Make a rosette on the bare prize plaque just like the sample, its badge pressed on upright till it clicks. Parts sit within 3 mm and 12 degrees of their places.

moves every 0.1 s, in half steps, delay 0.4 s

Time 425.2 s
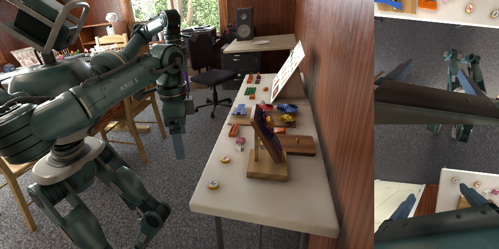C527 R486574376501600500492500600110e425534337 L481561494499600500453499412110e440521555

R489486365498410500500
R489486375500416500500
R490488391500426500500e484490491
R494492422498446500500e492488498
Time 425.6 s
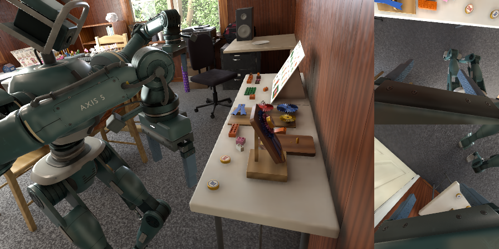C527 R483571346501600501431500572110e413535325 L481561494499600500453499412110e440521555

R498494458498470500500
R499498484498486500500
R500500496
hold
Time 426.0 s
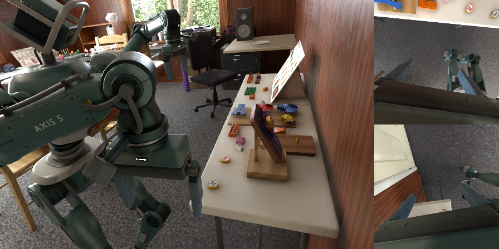C527 R481568320500600501402500522110e408534321 L481560494499600500453499412110e440521555

hold
hold
hold
B501502503
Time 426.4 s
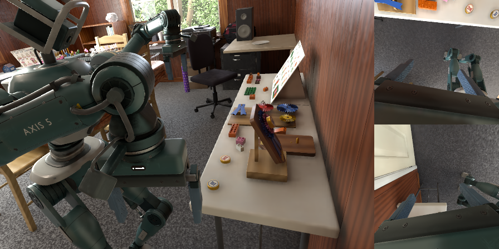C527 R480568316500600500401500512110e408534321 L481561494499600500453499412110e440521555

B504507507
B506512512
B509517516
B511521521
B512525525
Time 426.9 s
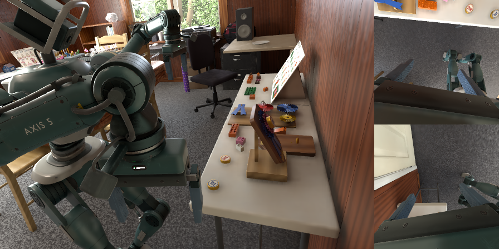C527 R481568316500600500401500512110e408534321 L481560494499600500454499411110e440521555

B514529529
B516532531
B517534534
B517536536
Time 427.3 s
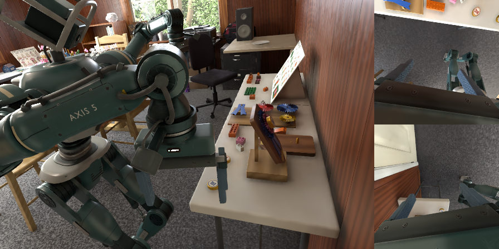C527 R493568326500600500400500507110e420534327 L485560503499600500458499409110e441520562

B518537537
B518537537
B518537537
B518537537
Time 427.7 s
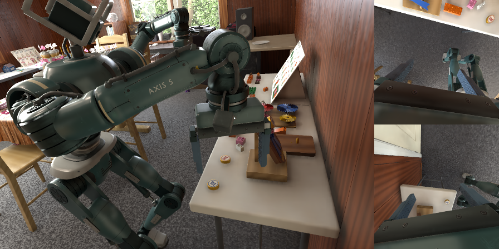C527 R512568343500600500400500499110e443534341 L490561519499600500465499406110e441521577

B517535535
B516533533
B514530530
B513526526
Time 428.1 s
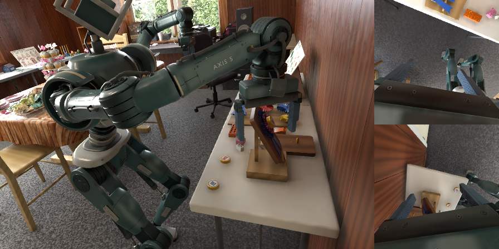C527 R540568373500600500401500486110e468534359 L495561545499600499477499403110e440521594

B511522522
B510518519
B507514514
B505509509
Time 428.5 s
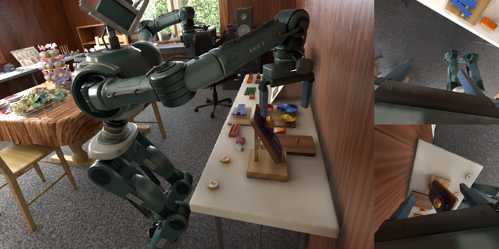C527 R557568397500600500403500477110e489534379 L497561564499600499486499401110e437521609

B502505505
hold
hold
hold
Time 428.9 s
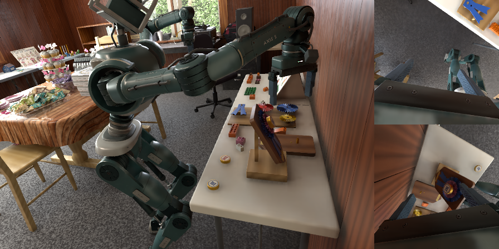C527 R569568416500600500404500471110e500534391 L497561578499600499493499400110e434521618

hold
hold
hold
hold
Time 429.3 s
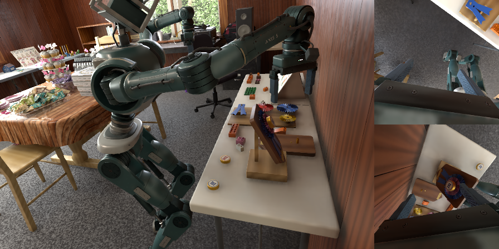C527 R570568418500600500405500470110e501534392 L496561580499600499494499400110e434521619

L504504500498496499500
L511510501494490499500e505516507
L519516503489482499500e510530512
L525522504485476499500e513538514
L531530501482472500500e519546515
L538536497481468501500e527548514
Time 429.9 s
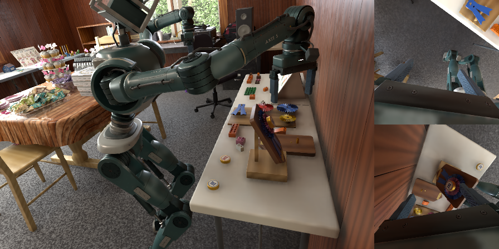C527 R570568418500600500405500470110e501534392 L497561580500600499495499400110e434521619

L544544494480464503500e532554512
L552550487479462505500e542560511
L556556480479460509500e554564508
L561560471482460513500
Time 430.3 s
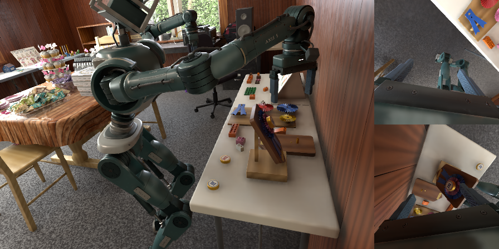C527 R570568418500600500405500470110e501533392 L501565580501599490509490401110e437529622

L563564461485462515500
Re500502500 L563566449491462518500e576552488
L563566440494464520500e582542482
L563562436500466518500e586532473
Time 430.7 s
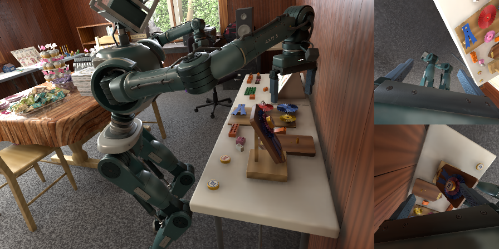C527 R570568418500600500405500470110e501534392 L513576577502596473540475412110e446542624

L557562435505468516500e585522468
L552558435510470515500e582508464
L549552437514474512500e580502459
L546546443519476508500e575496456
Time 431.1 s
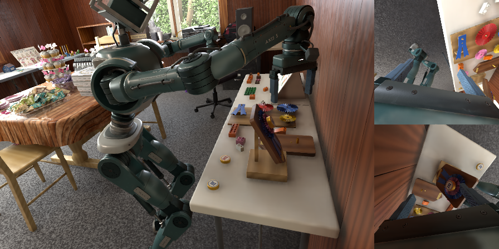C527 R570568418500600500405500470110e502534392 L527590567497594466566476429110e463553621

L541542452522476505500e570490453
L538534461522478500500e559484456
L536528469522480498500e551476459
L533522476521484495500e542474463
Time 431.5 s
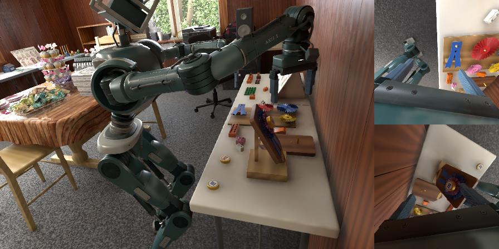C527 R570568418500600500405500470110e502534392 L537602554493595470581488443110e482556613

L526516484518486496500e533480468
L522510489514488494500e525482475
L517506493510492494500e516486482
L511504497506496497500e511494488
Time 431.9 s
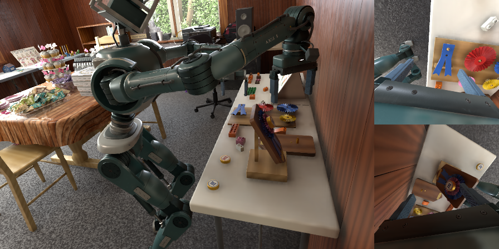C527 R570568418500600500405500470110e502534392 L547611544495599487591499459110e496553603

L505502498504498497500e505494494
hold
L500498500500500500500
hold
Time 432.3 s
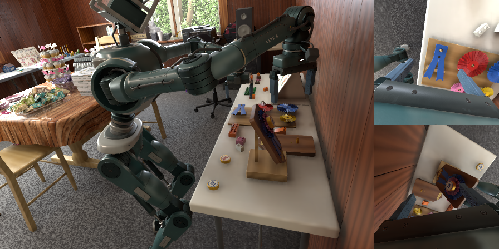C527 R570568418500600500405500470110e502534392 L552614541499600498594500467110e502549597

hold
L503508506500500500460
L506518514500502500460
L510534523500502500460
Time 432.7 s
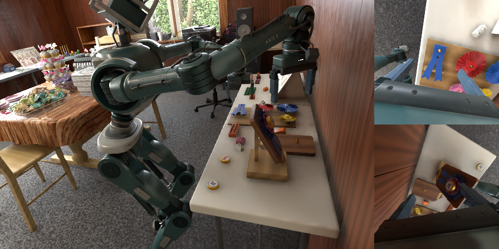C527 R570568418500600500405500470110e502534392 L553614541500600500595500468110e503548596

L514546530500502500460
L509552521500502500460
L504548509500502500467
L500532500
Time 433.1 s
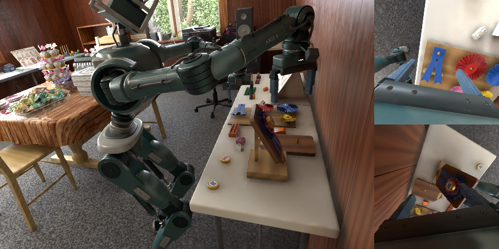C527 R570568418500600500405500470110e502534392 L554617543500600500594500467096e502549596

L500516500
L500506500
hold
hold
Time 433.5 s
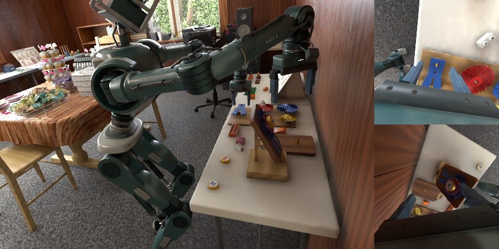C527 R570568418500600500405500470110e502534392 L556627547500600500594500466060e502553597

L500500500500500500482
hold
hold
hold
hold
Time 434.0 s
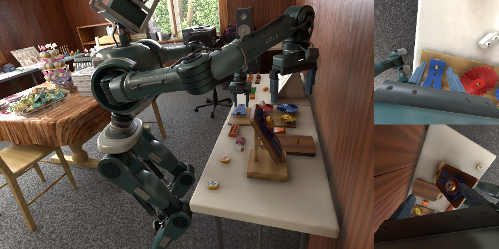C527 R570568418500600500405500470110e502534392 L555628547500600500594500466050e502554596

L500498500
L500494500
L500484500
L501472498
L500462491500506500500
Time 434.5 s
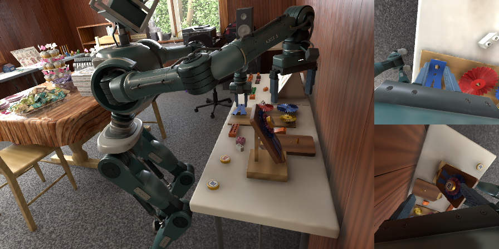C527 R570568418500600500405500470110e502534392 L555628547500600500594500466035e502554596

L500460478500514500500
L505464448500532500500e524480472
L508474421500552500500
L508482398502568501500
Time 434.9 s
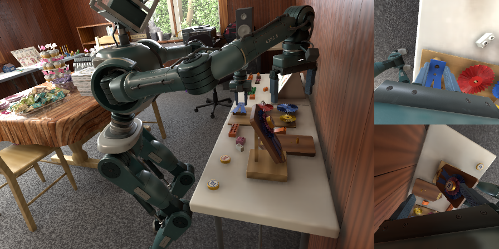C527 R570568418500600500405500470110e502534392 L556625546500600500594500466035e502553597

L508488391502574501500
L507492400500566500500
L506494424500552500500
L504496454498532499500e516492465
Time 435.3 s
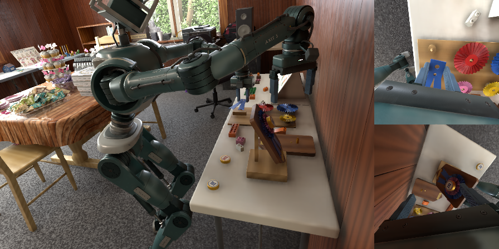C527 R570568418500600500405500470110e502534392 L557617536500600500583500444035e507550591

L501498480498514499500e507492483
L500498496
hold
hold
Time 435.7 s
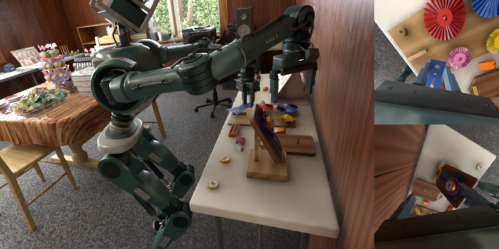C527 R570568418500600500405500470110e502534392 L558615517500600501551501414035e515550576

hold
B500500499
B504502492
B511506479
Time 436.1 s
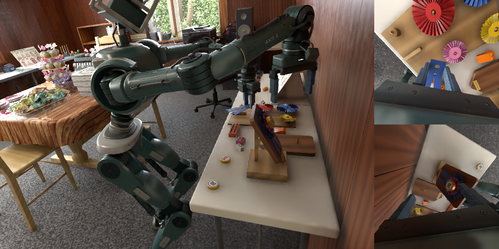C527 R570568418500600500405500470110e502534392 L558615513500600500542500409035e516549574

L503502499 B519510463
B525514450
B530516440
B534518433
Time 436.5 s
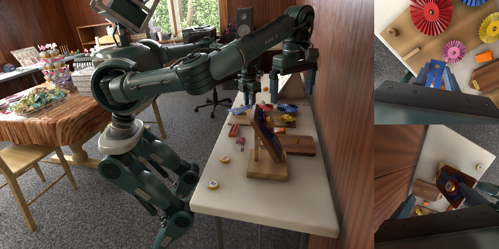C527 R569568417500600500404500471110e501534392 L559615512500600500541500409035e517549573

B536518429
B535518431
B533517436
B529515443
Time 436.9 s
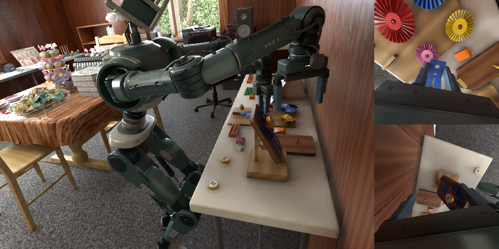C527 R568568400500600500401500487110e497534387 L573615495500600500525500403035e538549564

B523512453
B516509467
B508505483
hold
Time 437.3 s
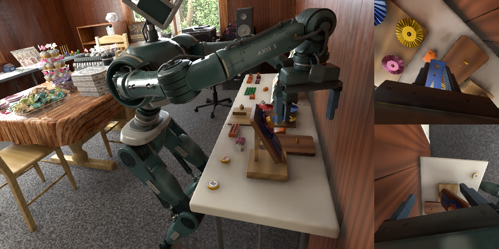C527 R562568379500600500400500508110e490534381 L587615471500600500505500400035e567549546

hold
hold
hold
hold
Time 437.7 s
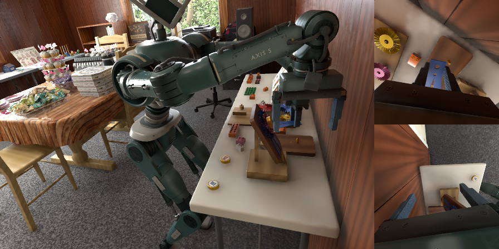C527 R559568371500600500401500516110e486534379 L591615460500600500496500400035e581549534

L500502496500504500500
L500506488500510500500
L498518472500522500500
L497530458500534500500
L497534458500536500500
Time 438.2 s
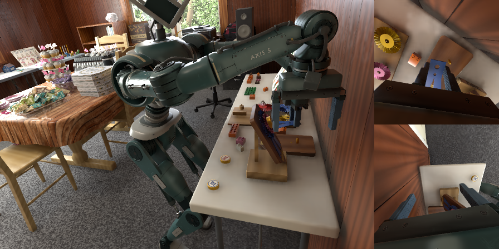C527 R559568371500600500401500516110e486534379 L591615460500600500497500400035e580549534

L499532468500528500500
L500522484500516500500
hold
L500502500
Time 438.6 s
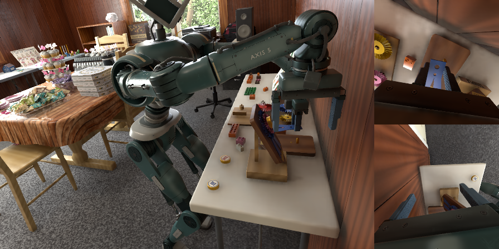C527 R559568371500600500401500516110e486534379 L591619455500600500481500402035e579552528

hold
hold
hold
hold
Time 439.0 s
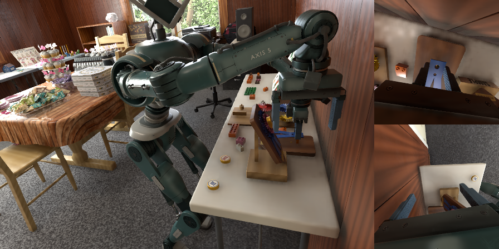C527 R559568371500600500401500516110e486534379 L590623450500600500467500405035e578554523

L502502498
L504504496500502500500
L506506494
L506508494
L504510496500502500500
L502510498
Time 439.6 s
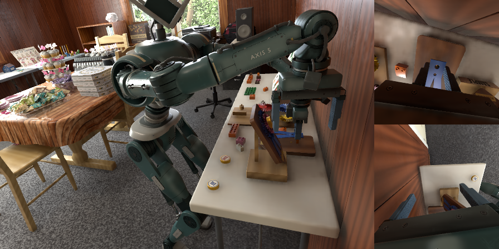C527 R559568371500600500401500516110e486534379 L590624450500600500468500405035e578555523

L502510500
L500512500
L500500500
hold
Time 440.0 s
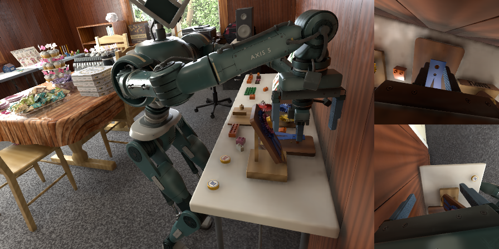C527 R559568371500600500401500516110e486534379 L592625449500600500466500406035e577556522

hold
hold
hold
hold
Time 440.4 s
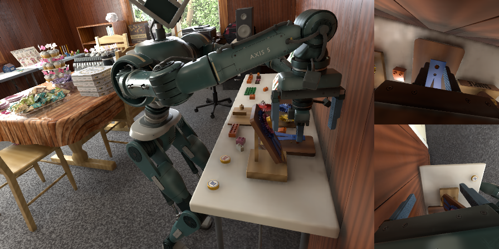C527 R558568371500600500401500516110e486534379 L592626449500600500466500406035e577556522

hold
L500496502
L496494502
L492496502
L492500502
L492502504
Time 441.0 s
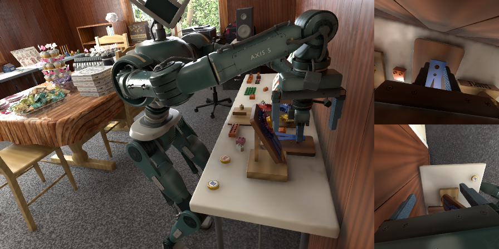C527 R559568371500600500401500516110e486534379 L592626449500600500466500406035e577556522

L494506504
L498510502500498500500
L500510500
L500510500
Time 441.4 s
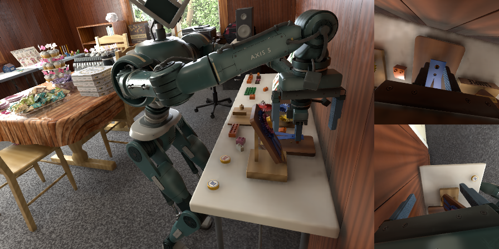C527 R559568371500600500401500516110e486534379 L591625450500600500466500406035e578556523

L500512500
L500512500
L500512500
L500510500
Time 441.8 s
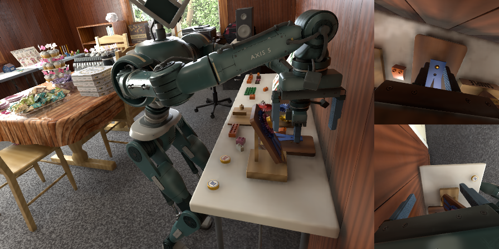C527 R559568371500600500401500516110e486534379 L590627450500600500467500406035e578557523

L500510500
L500510500
L500510500
hold
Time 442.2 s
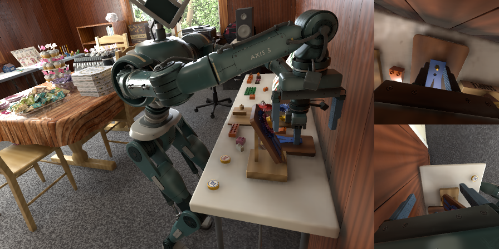C527 R559568371500600500401500516110e486534379 L590630450500600500467500406035e577558523

hold
R498504502500500500460 L500502500500500500515
R490510506500502500460 L500500500
R472524516500506500460 L500498500
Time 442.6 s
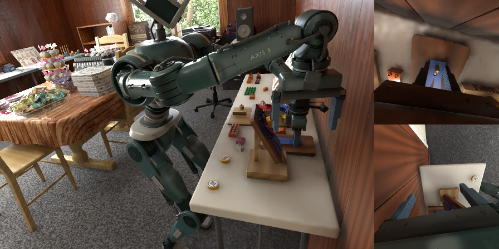C527 R559568371500600500401500516110e486534379 L590631450500600500467500406035e577559523

R454542527500508500460 L500492500
R435560539500510500465 L500476500
R421572549500512500500 L502460502
R413578553502514502500e418532471 L506446510
